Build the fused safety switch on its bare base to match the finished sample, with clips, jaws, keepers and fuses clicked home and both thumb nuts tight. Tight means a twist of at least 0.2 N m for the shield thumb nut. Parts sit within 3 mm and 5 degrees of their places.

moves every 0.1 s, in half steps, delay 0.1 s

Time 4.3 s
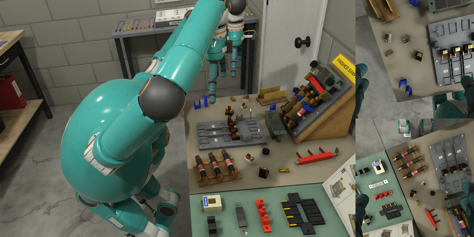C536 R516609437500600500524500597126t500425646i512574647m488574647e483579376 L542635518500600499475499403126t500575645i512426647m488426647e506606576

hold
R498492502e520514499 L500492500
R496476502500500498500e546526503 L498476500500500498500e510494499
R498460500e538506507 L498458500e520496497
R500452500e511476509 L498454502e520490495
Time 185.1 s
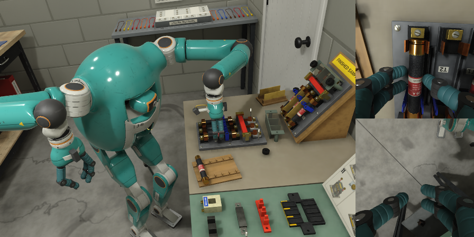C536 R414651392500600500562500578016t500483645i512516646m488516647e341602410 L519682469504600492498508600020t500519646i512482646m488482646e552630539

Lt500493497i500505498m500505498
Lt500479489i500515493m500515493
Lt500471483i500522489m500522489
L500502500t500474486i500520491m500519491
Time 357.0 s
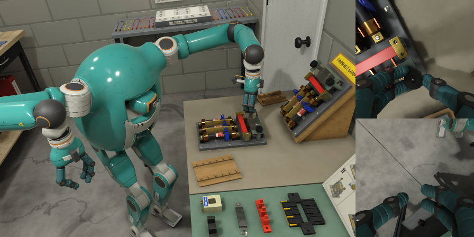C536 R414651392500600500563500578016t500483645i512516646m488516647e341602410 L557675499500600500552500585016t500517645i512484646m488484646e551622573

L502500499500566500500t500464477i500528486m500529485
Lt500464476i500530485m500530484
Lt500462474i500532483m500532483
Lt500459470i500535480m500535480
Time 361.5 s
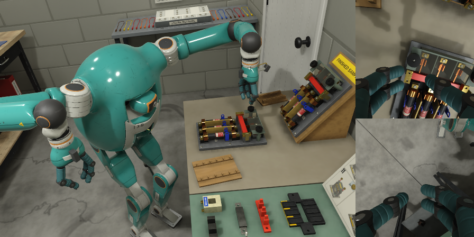C536 R414651392500600500563500578016t500483645i512516646m488516647e341602410 L552660496501600500528500404035t500527645i512474647m488474647e551619570

L444408487500466500500t500509500e496446471
Re501496502 L451422489503468501500i500496500m500496500e491440475
L463446490501476502500e490450482
L475470493500484500500
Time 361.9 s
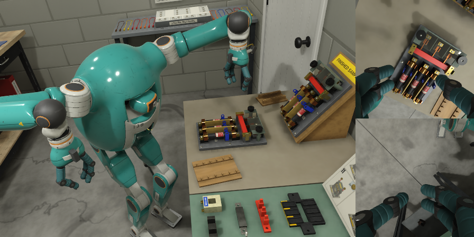C536 R414650392501600500563500578016t500483645i512516646m488516647e341602410 L541643494501600500548500412058t500538645i512463646m488463646e550609564

L488484497500492500500
hold
L500500500
hold
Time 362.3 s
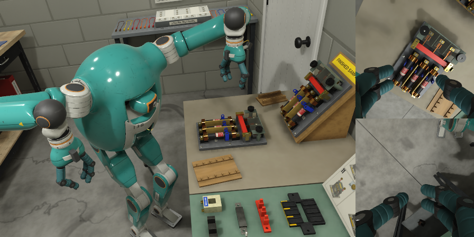C536 R414651392500600500563500578016t500483645i512516646m488516647e341602410 L538638493500600500555500416059t500539645i512463647m488462647e550605562

hold
hold
hold
hold
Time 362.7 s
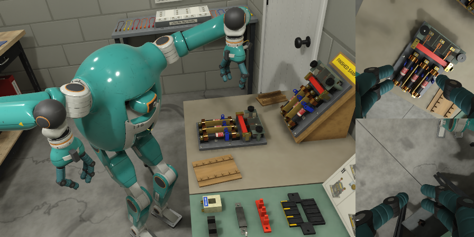C536 R414651392501600500563500578016t500483645i512516646m488516647e341602410 L538638493500600500555500416059t500539645i512463647m488462647e550605562

hold
hold
hold
hold
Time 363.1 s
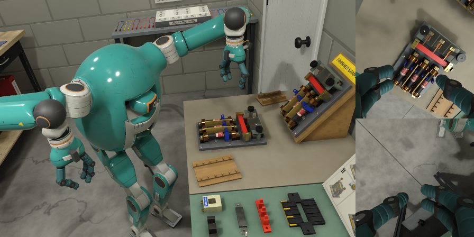C536 R414651392501600500563500578016t500483645i512516646m488516647e341602410 L538639493500600500554500416059t500539645i512463647m488462647e550605562

done
